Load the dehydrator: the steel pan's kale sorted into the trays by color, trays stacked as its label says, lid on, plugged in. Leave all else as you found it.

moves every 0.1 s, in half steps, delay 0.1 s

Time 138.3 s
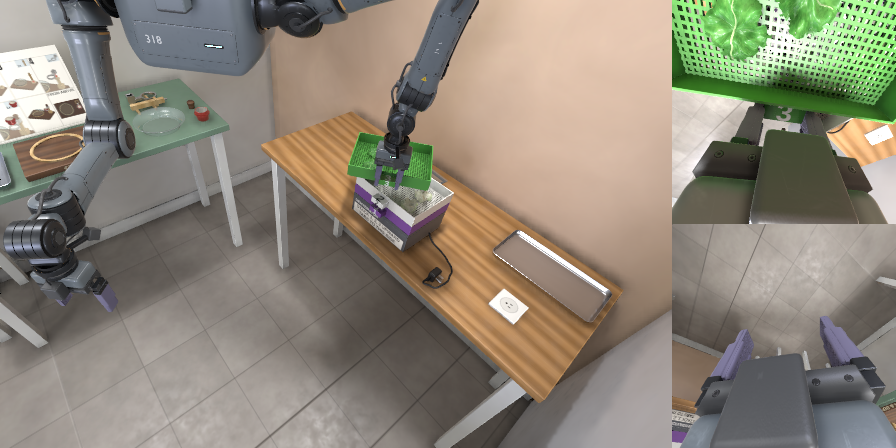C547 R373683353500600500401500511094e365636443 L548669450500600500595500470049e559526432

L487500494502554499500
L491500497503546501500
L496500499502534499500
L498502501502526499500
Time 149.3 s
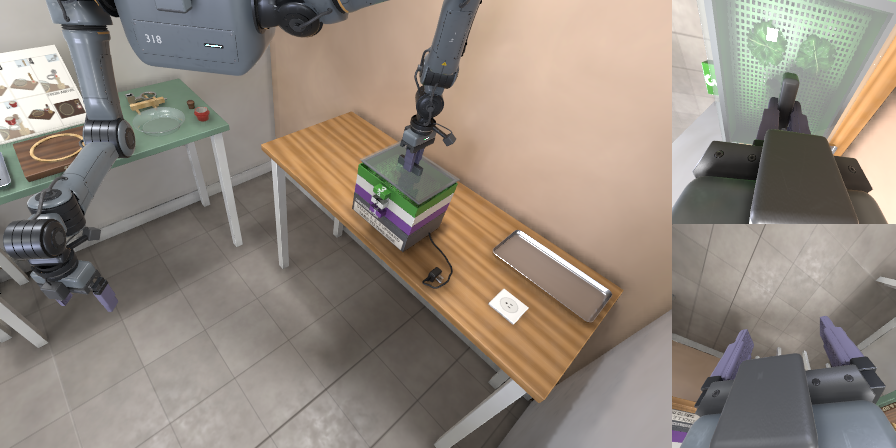C547 R373683353500600500401500511094e365635443 L568664466500600500578500562017e559526433

L500512500
L500514500
L500516500
L500516500
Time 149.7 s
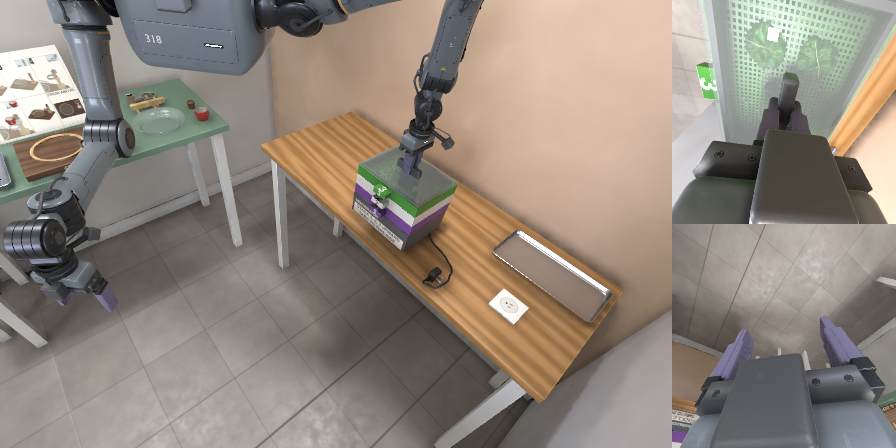C547 R374683353500600500401500511094e365635443 L568666466500600500578500562017e560528434

L500524500
L497530499
L497530499
L497528499
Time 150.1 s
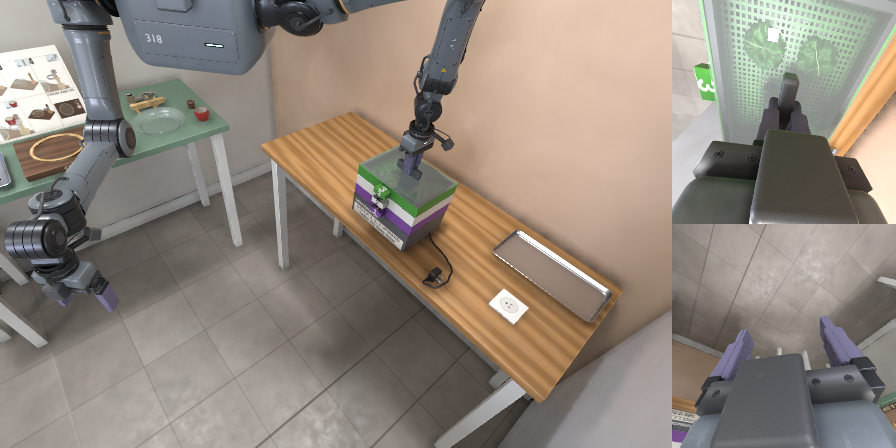C547 R374683353500600500401500511094e365635443 L568667466500600500578499562017e561529435

L497520499
L497510499
L497502499
L497496499
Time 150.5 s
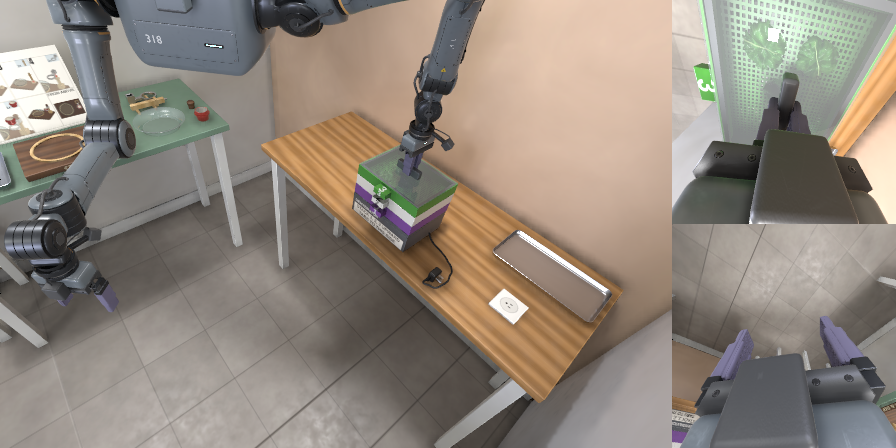C547 R374683353500600500401500511094e365635443 L568667466500600501578499563017e560529435

L499492498
L500488500
hold
hold
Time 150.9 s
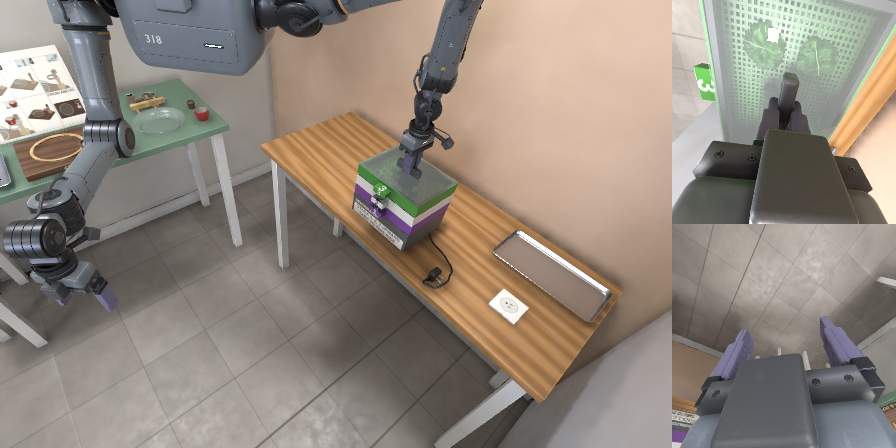C547 R373683353500600500401500511094e365635443 L568666466500600500578499562017e560528434

L500496500
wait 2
L502502499
L502508499500500500527
hold
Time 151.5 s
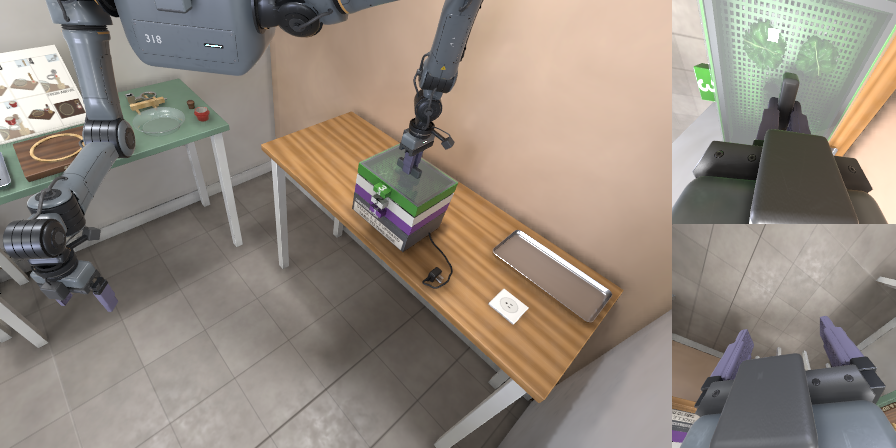C547 R373683353500600500401500511094e365635443 L568666466500600500578499562017e560528434

hold
hold
hold
L500500500
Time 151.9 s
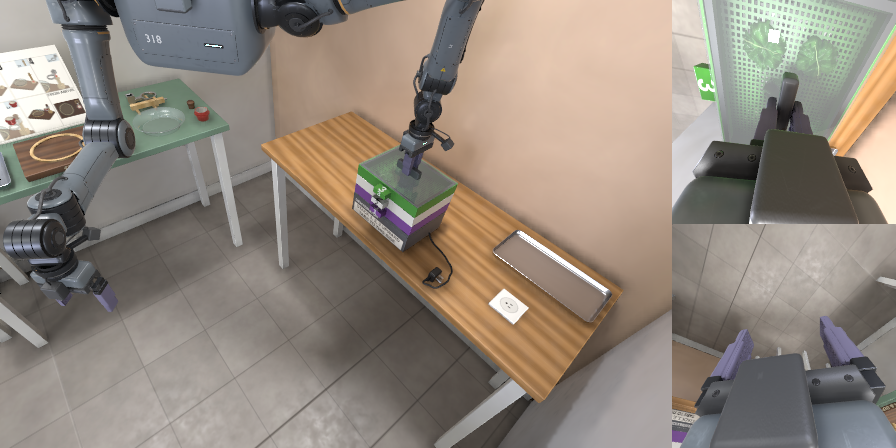C547 R373683353500600500401500511094e365635443 L568667466500600500578499563029e560528435

hold
hold
hold
hold
L500486500
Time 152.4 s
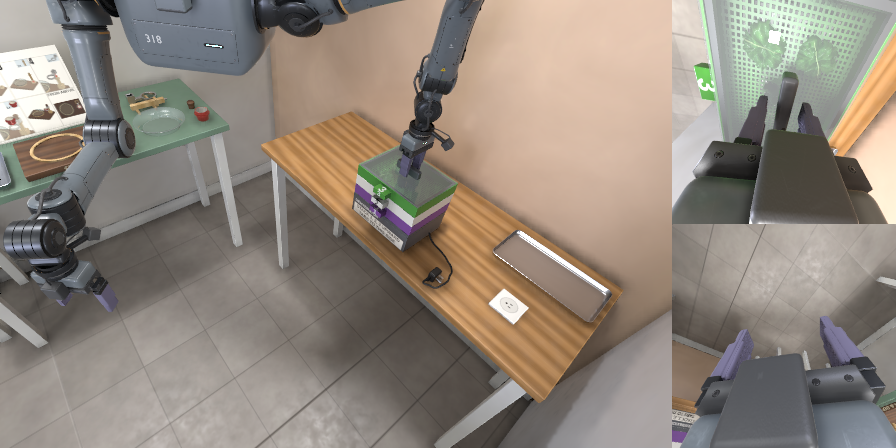C547 R373683353500600500401500511094e365635443 L568667466500600500578499562044e560528435

L500470500e485480482
L500454500
L500448500
L499456498
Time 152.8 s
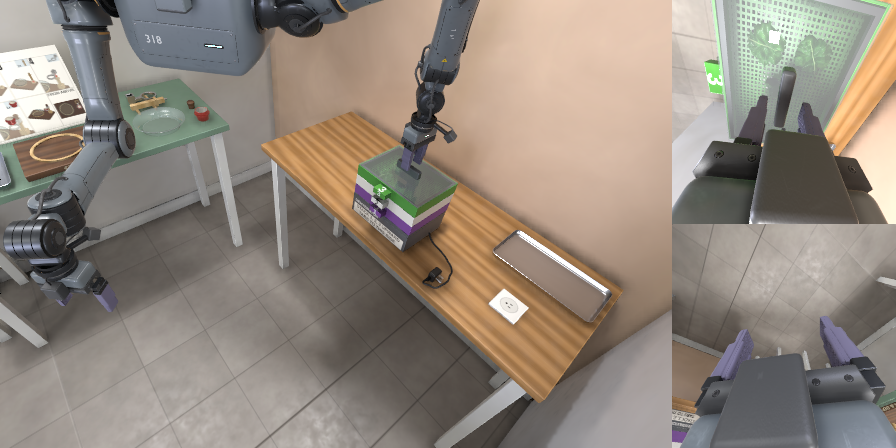C547 R373683353500600500401500511094e365635443 L568659466501600500578499562044e557524431

L499472498
L498486501
hold
hold
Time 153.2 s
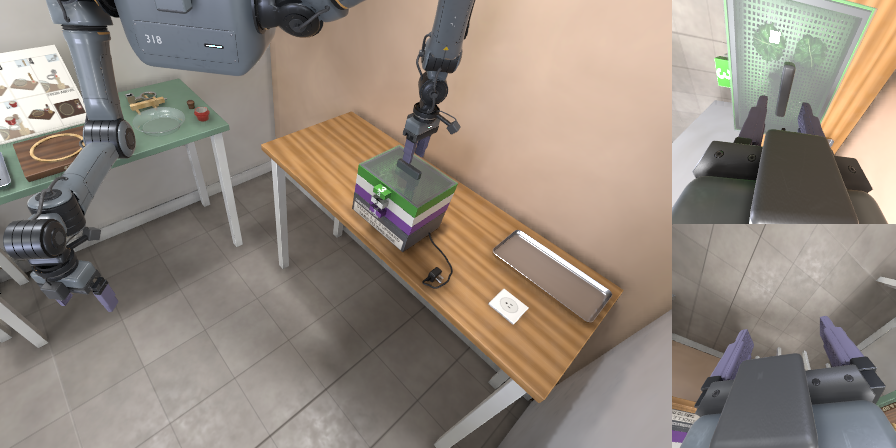C547 R373683353500600500401500511094e365635443 L567654465500600500578500563044e554519429

hold
B501504498
B506512493
B512524486
B518536480
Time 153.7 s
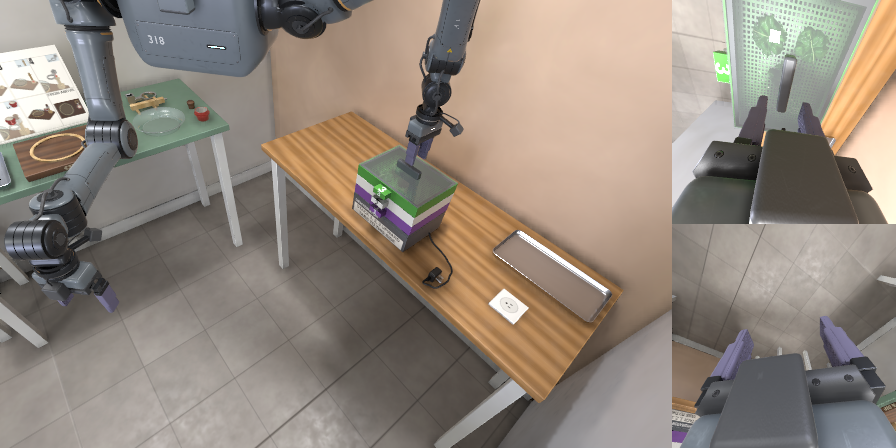C547 R375683351500600500401500513094e369636441 L572654460500600500579500561044e558519424

B522546474
B525552471
B527554470
B526551471
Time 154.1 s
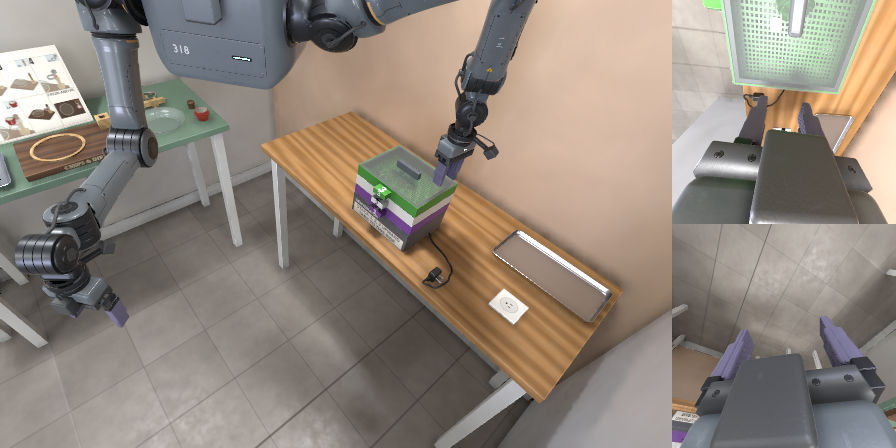C547 R384683344500600500402500520094e382635435 L588654437500600500584499555044e569519406

B524547473
B519539477
B514529483
B508516490
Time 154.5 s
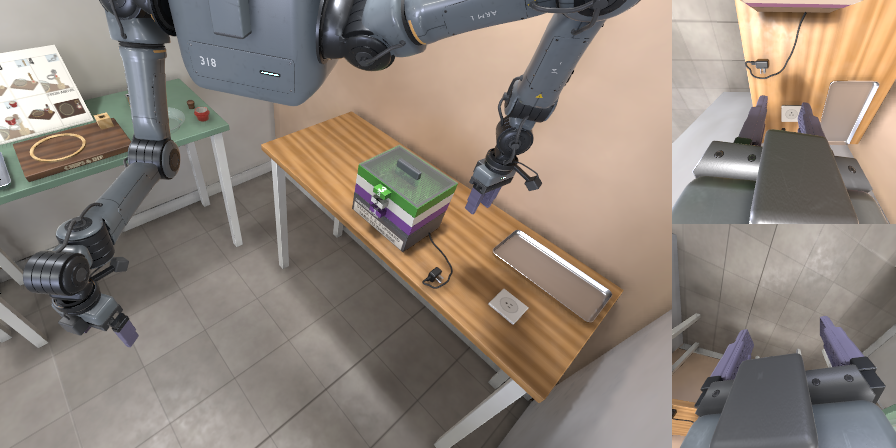C547 R392683335500600500404500528094e398635426 L603653412501600500588499548044e582519381

hold
hold
hold
hold
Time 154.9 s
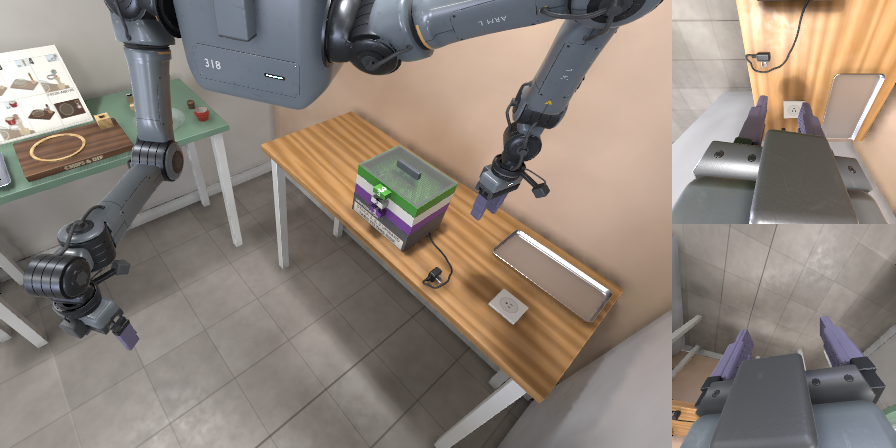C547 R393683334500600500404500529094e401635424 L604654409500600500588499547044e584519376

hold
hold
L481500494500494500504
L462504487500486500514
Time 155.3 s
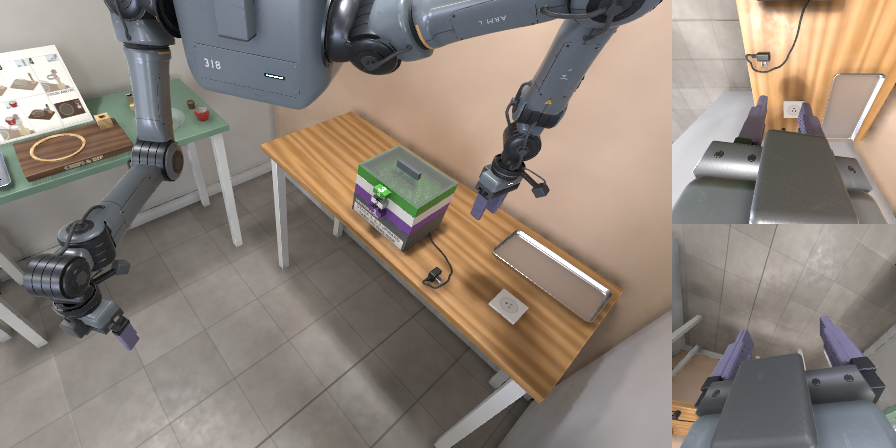C547 R393683334500600500404500529094e401635424 L603654409500600500587499549044e584518376

L441518480500478500500
L432536479500474500500
L446564482500480500500
L469586489500488500500
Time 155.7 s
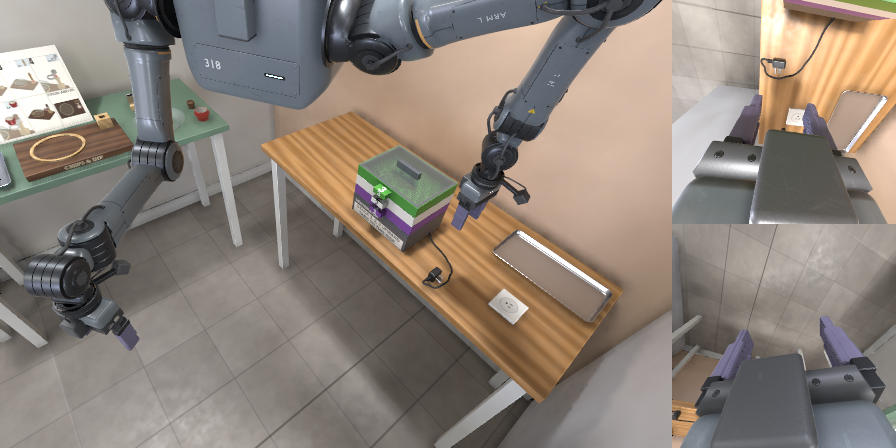C547 R393683334500600500404500529094e401635424 L590662404500600500578499562058e586522377

L488598496
L497602499
L500602500
L500600500
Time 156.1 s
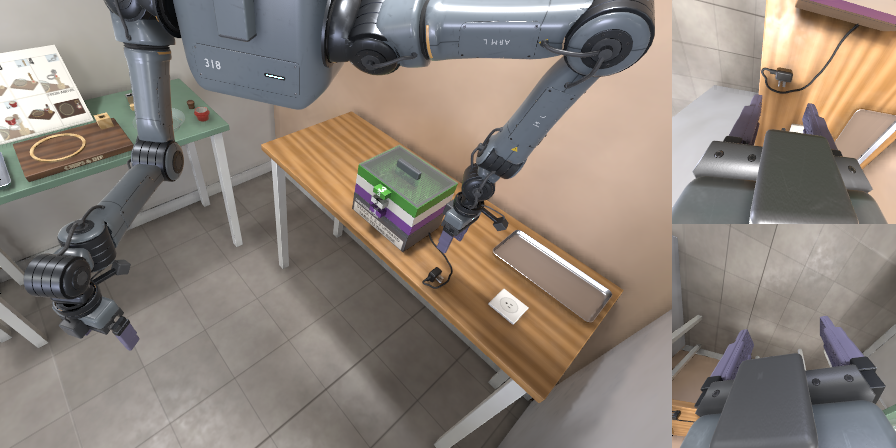C547 R393683334500600500404500529094e401635424 L589684404500600500577500564058e597542384

L500594500
L500582500
L500560500
L500538500
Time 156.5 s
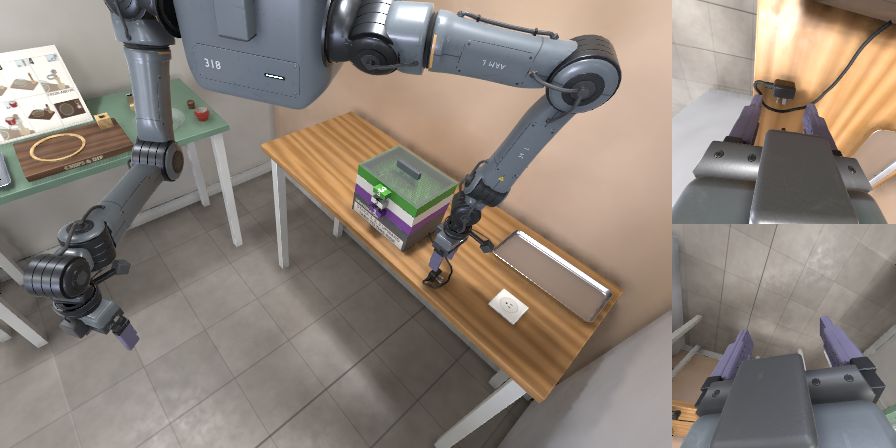C547 R393683334500600500404500529094e401635424 L588701404500600500577500564058e602556391

L500518500
L500504500
hold
hold
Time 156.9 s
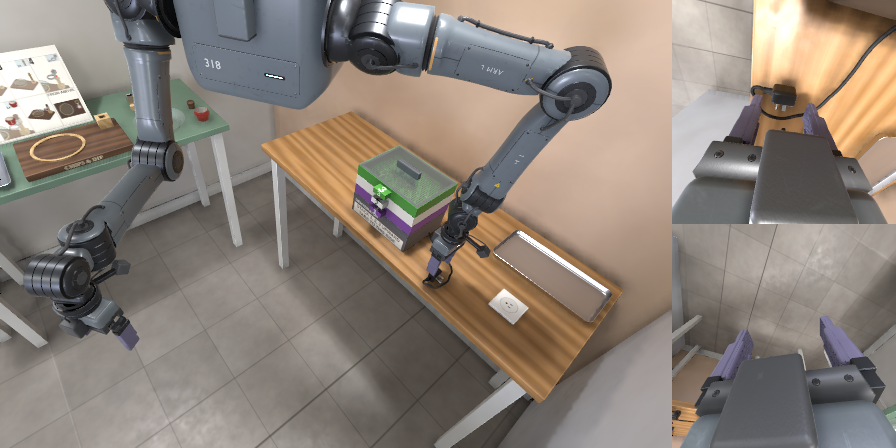C547 R393683334500600500404500529094e401635424 L588705404500600500577500564058e602561394

hold
hold
hold
L498500501
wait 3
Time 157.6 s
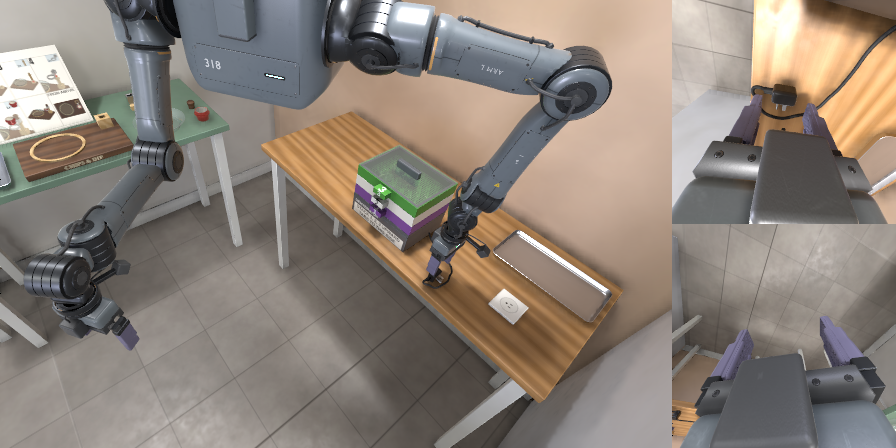C547 R393683334500600500404500529094e401635424 L588705404500600500577499564058e602561394

L500520500
L502538499498500501500
L500542500
L502532499
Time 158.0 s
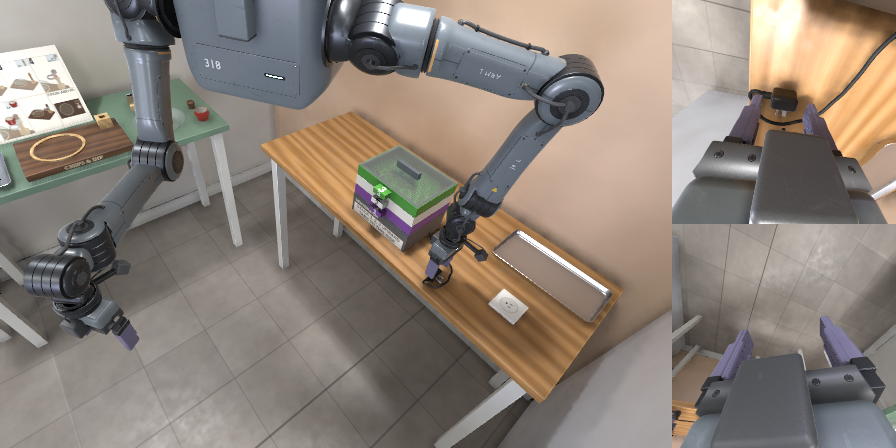C547 R393683334500600500404500529094e401635424 L588710404500600500577500564058e603565396

L501518497
hold
hold
L499500503500500500460
L501500502500500500460
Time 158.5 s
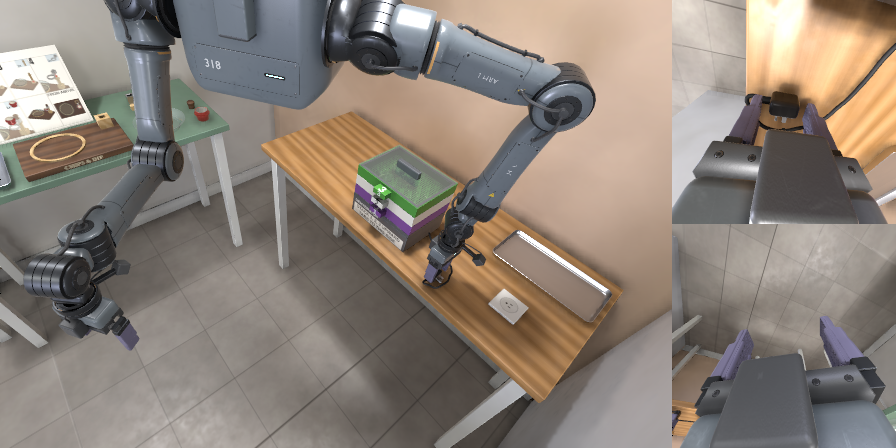C547 R393683334500600500404500529094e401635424 L589713403500600499577500564058e603569398

L500502500500500500460
hold
hold
L500500500500500500460
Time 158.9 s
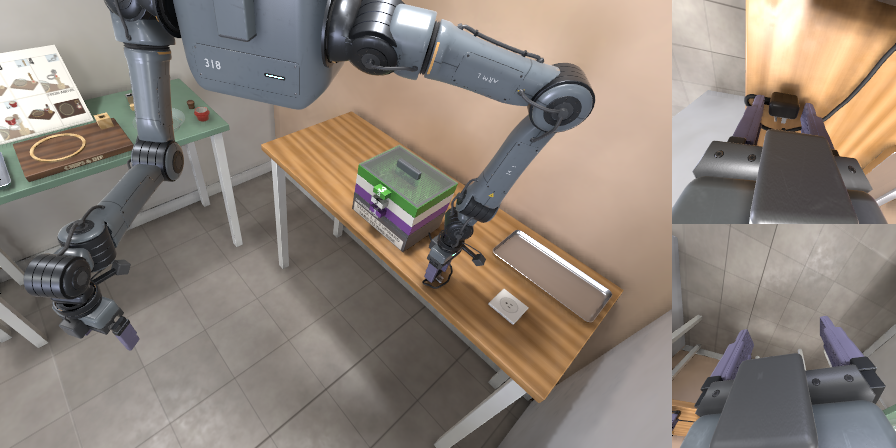C547 R393683334500600500404500529094e401635424 L589714404500600500577500564040e603569398

L500500500500500500490
L500500500500500500490
L500500500500500500490
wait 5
L504496499500492500500
L509494495500482500500
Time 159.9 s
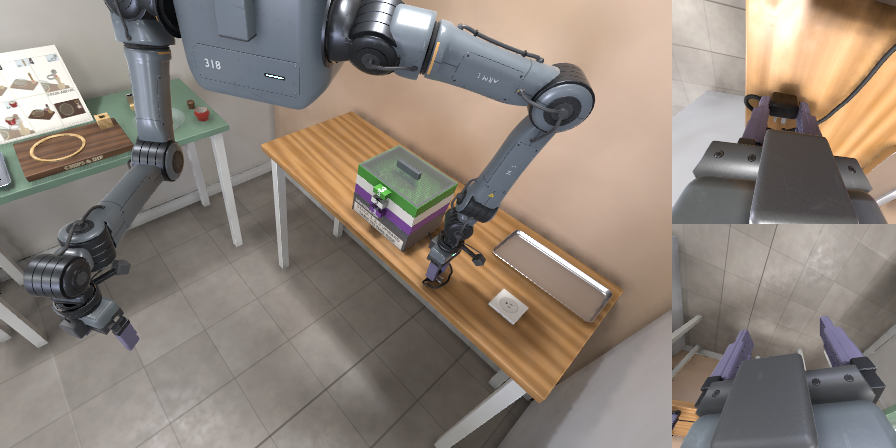C547 R393683334500600500404500529094e401635424 L589713404500600500575500566039e603569398

L515496489500466500500
L523498486500454500500
L528498482500446500500
L528498482500442500500
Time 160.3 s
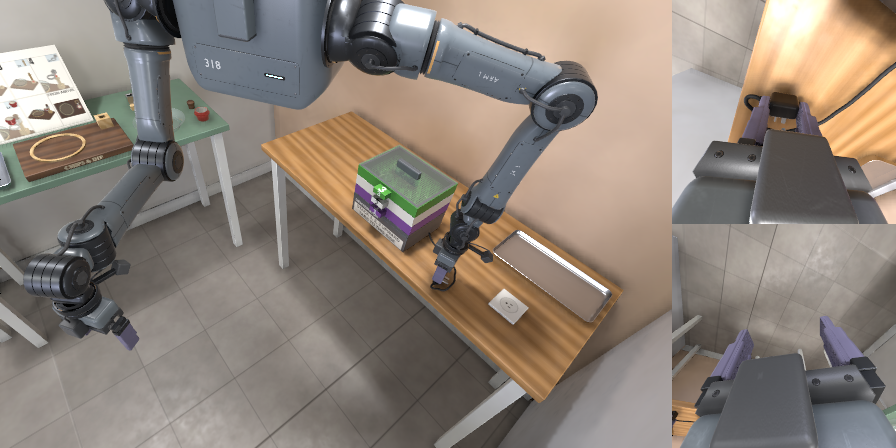C547 R393683334500600500404500529094e401635424 L593713401500600500550500586039e603568397

L528500482500442500500
L528500482500444500500
L524498484500452500500
L519500487500462500500
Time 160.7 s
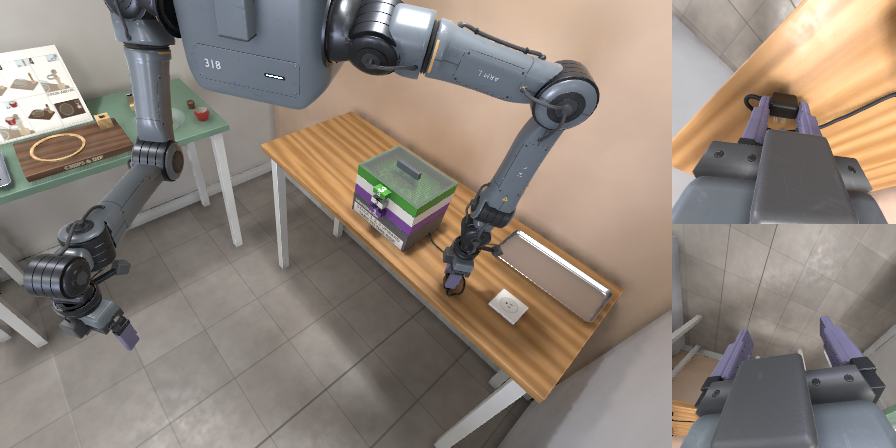C547 R393683334500600500404500529094e401635424 L598713397500600500515500599039e603567397

L512502492500474500500
L505506496500484500537
L502504499500492500500
L502502499
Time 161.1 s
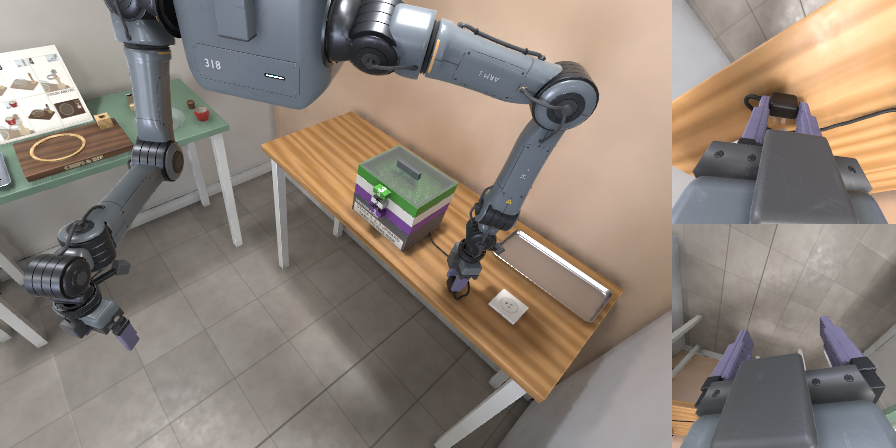C547 R393683334500600500404500529094e401635424 L601714396500600500497500600039e603568397

hold
hold
hold
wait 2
L498498501501500491500
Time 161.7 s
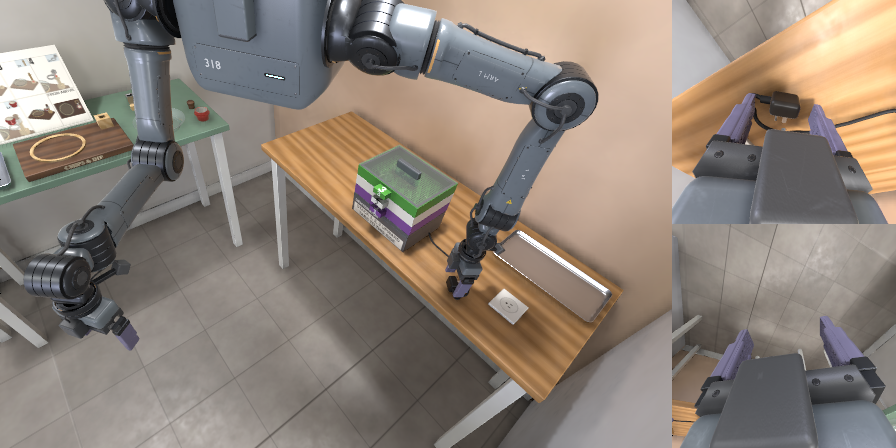C547 R393683334500600500404500529094e401635424 L601714396500600500497500600076e603568397

L498496501499502479500
L496496501501502470500
L497496503502502463492
L496496501502500461500
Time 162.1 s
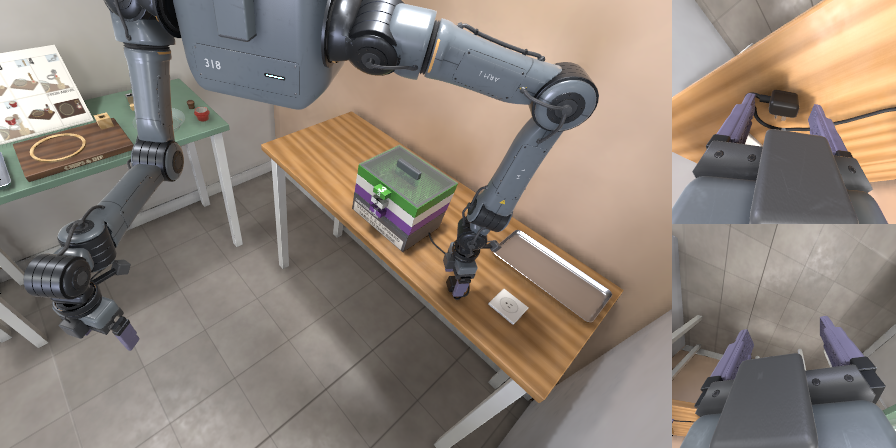C547 R393683334500600500404500529094e401635424 L601713396514599500498500600076e602568397

L496498501502500461486
L498500501500500462500
L497502499501500464500
L500502500501500464500
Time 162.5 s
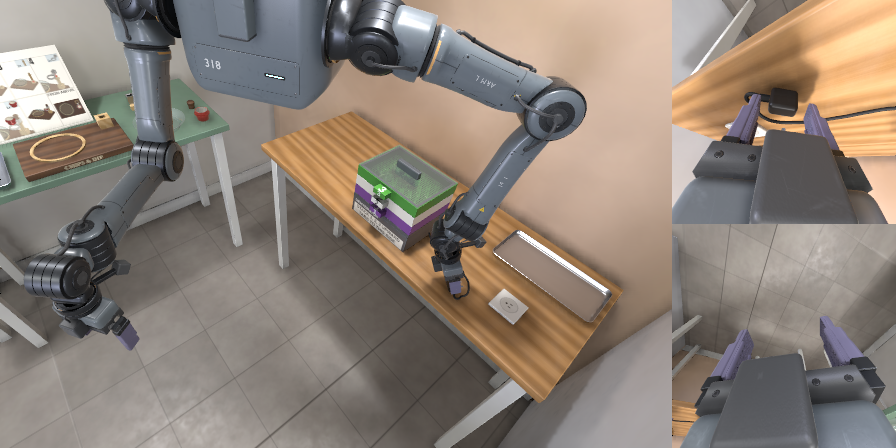C547 R393683334500600500404500529094e401635424 L600713396544590501498500600062e601579400

L501502497500500462500
L502502499500500468500
L502502499501500478460
L503500501501500489460
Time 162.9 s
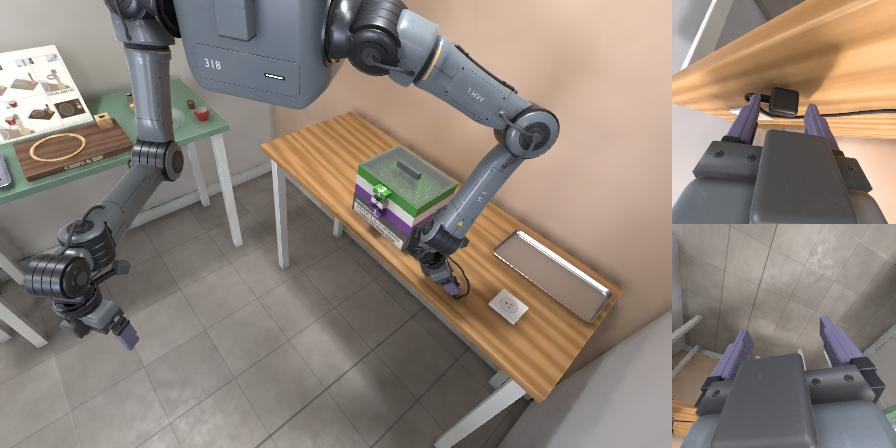C547 R393683334500600500404500529094e401635424 L600713396563577501498500600062e598590403

L500502500499500498460
L500502500500500500500
L500500500
L500500500500500500460
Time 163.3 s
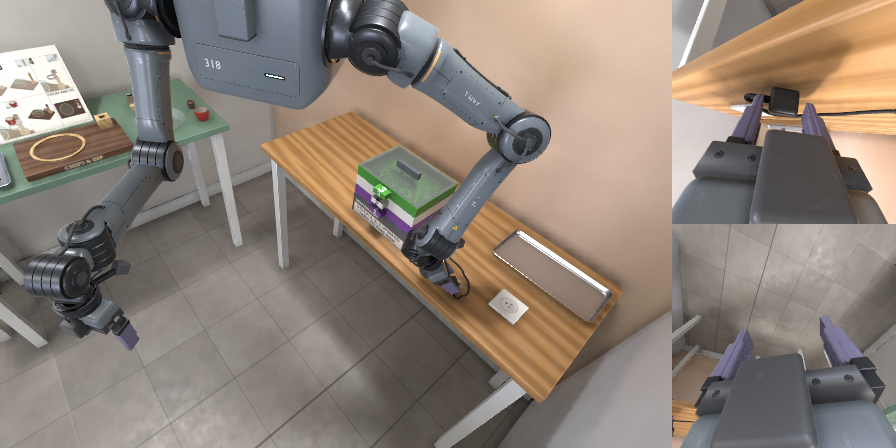C547 R393683334500600500404500529094e401635424 L600713396567574501498500600041e597593404

L500500500500500500490
L500500500500500500490
L500500500500500500490
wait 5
L500478500
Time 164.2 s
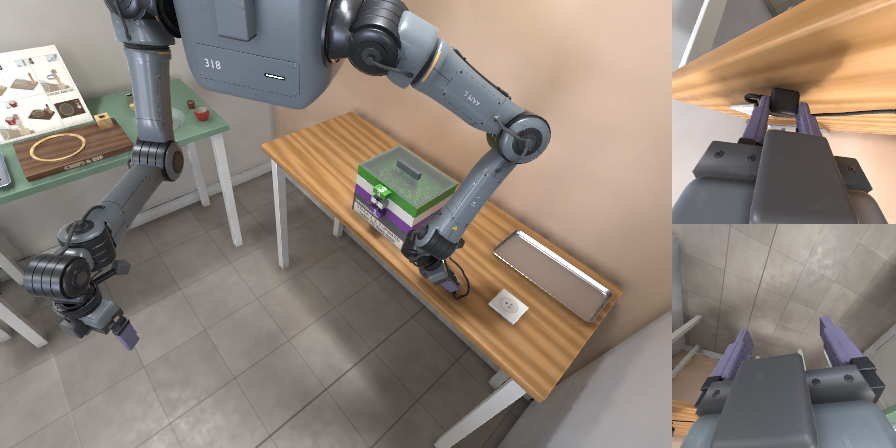C547 R393683334500600500404500529094e401635424 L600713396567574501498500600039e597593404

L502460499497498499500
L507458496491488499500
L511466496485478499500
L516480492478468497500
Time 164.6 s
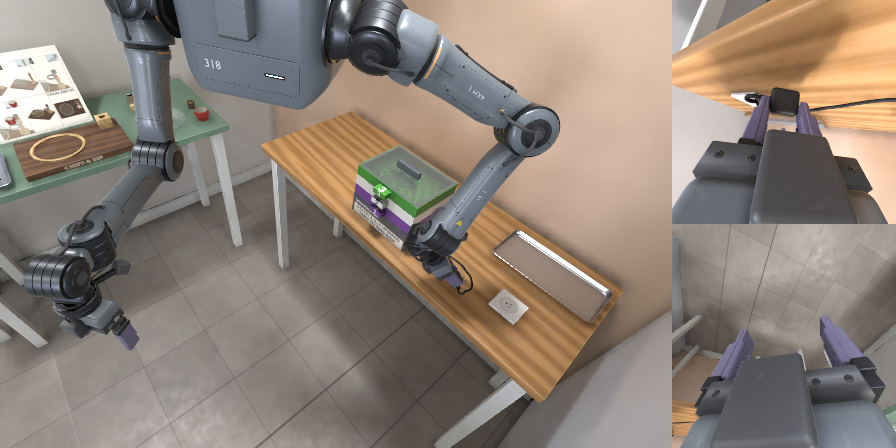C547 R393683334500600500404500529094e401635424 L601706396567574502492505600039e599588403

L520494491473458494500
L522498490466450494500
L524498490461444496500
L528498489460442492500
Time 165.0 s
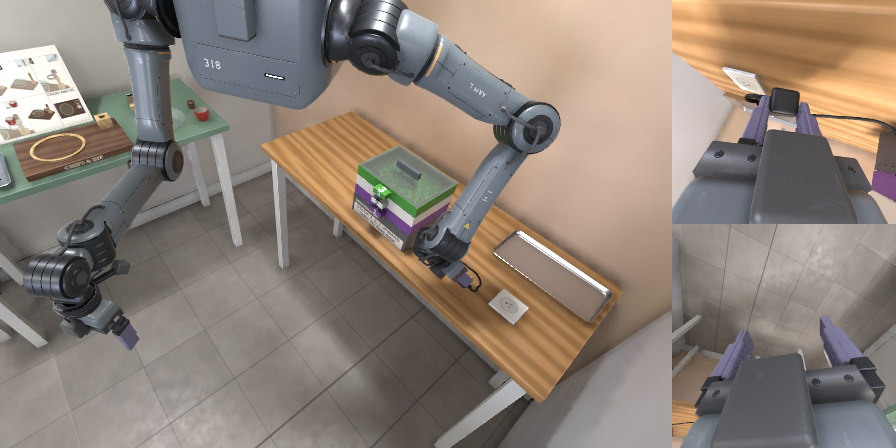C547 R393683334500600500404500529094e401635424 L606704394567573509455531584039e599587405

L527498487461442490500
L523498488459442491500
L526498489458444489500
L528498489460444486500
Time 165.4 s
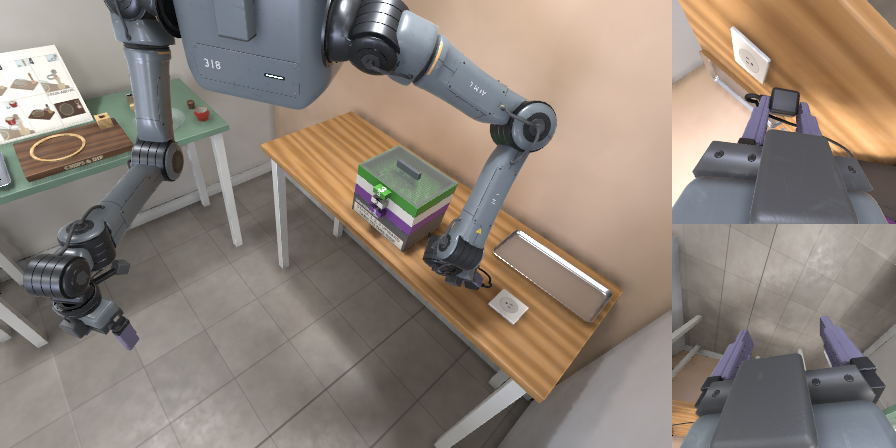C547 R393683334500600500404500529094e401635424 L611704391567572515432553550039e599589407

L525498487460444486500
L525498487460444486500e494518521
L526498489459444484500
L526498489458444482500
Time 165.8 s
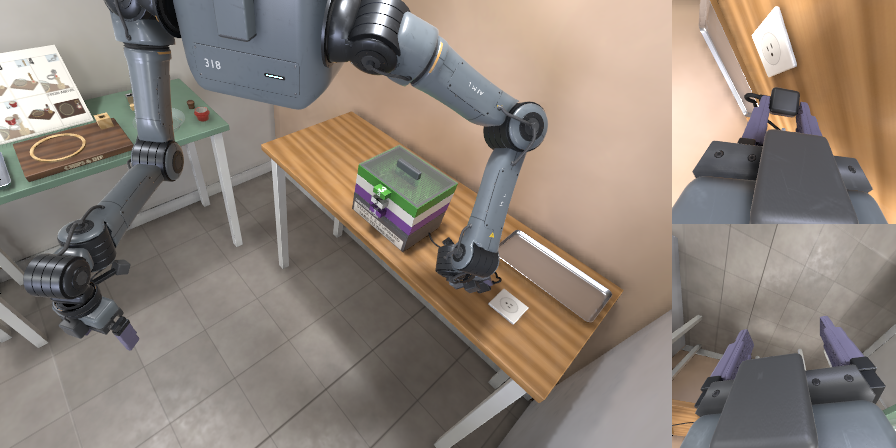C547 R393683334500600500404500529094e401635424 L617703388567571523429570492039e597594412

L525498487460444482500
L525498487460444482500
L525498487459444480500
L526498489461446479500
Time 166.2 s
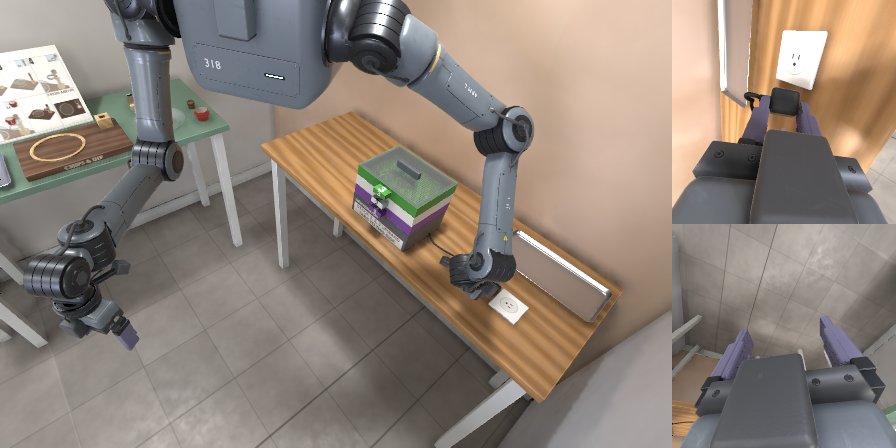C547 R393683334500600500404500529094e401635424 L623703386565570530453568444039e595599415

L525498487461446479500
L525498485461446477500e475538519
L525498487460446475500e467548532
L524500490462446475500e461550534
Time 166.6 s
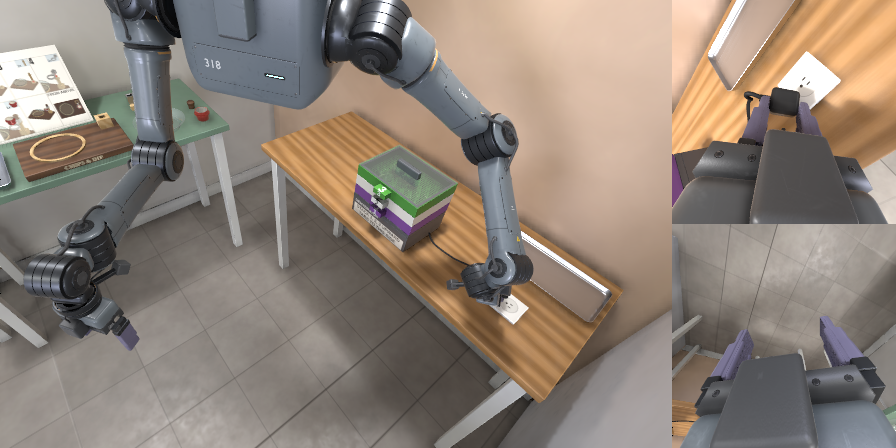C547 R393683334500600500404500529094e401635424 L629703383563569537494551414039e589608419

L526498489464446474500e461544530
L525498487463448472500e467536522
L523498488463450470500e475526515
L521496489468456473500e481518506
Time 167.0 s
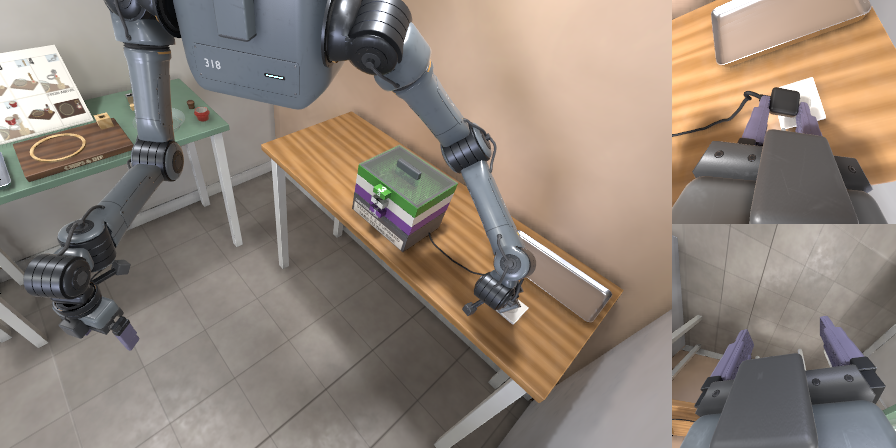C547 R393683334500600500404500529094e401635424 L633703381560568542534527410039e583615423

L520496489474462479500e485514501
L514500491480472484500
L508504493485480488500
L507514496491488492500e493506492
